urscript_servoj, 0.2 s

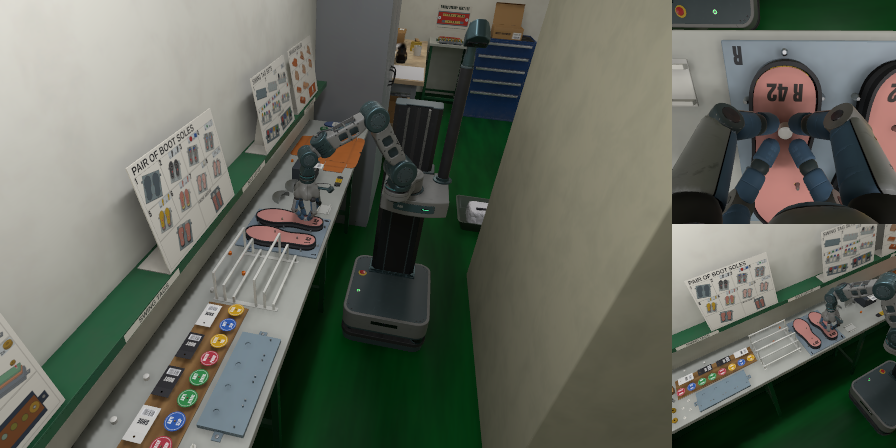R joints 14 50 23 104 0 53 -20, 390 -389 910, 0 0 -100, 71 -70 0, 22, tips 0 -20 157, 20 0 156, 0 21 157, -20 0 157. Torso joints 579. Base. Camera 1790 -31 1855, -81 -14 -56, -20 98 5
servoj([0.2508, 0.8654, 0.4091, 1.8155, 0.0035, 0.9167, -0.3413])
rq_move(220)
set_thumb([0.000, -0.020, 0.157])
set_index([0.020, 0.000, 0.156])
set_middle([0.000, 0.021, 0.157])
set_ring([-0.020, 0.000, 0.157])
set_torso([0.579])
set_base([0.000, 0.000, 0.0000])

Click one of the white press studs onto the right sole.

servoj([0.2556, 0.8603, 0.4036, 1.8046, 0.0020, 0.9383, -0.3401])
rq_move(217)
set_thumb([0.000, -0.022, 0.157])
set_index([0.022, 0.000, 0.157])
set_middle([0.000, 0.022, 0.158])
set_ring([-0.022, 0.000, 0.157])
set_base([0.000, 0.000, -0.0003])
